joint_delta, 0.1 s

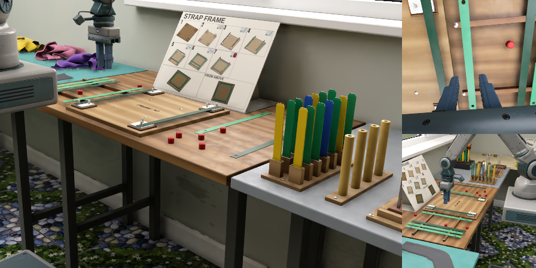R joints -35 38 -26 115 30 33 -10, 502 105 113, 0 0 -100, 6 100 0, 30. Torso joints 525. Base. Camera -549 -1202 422, 73 62 -31, 65 -76 3

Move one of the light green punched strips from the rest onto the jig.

R520551525496551457457500 B500500500
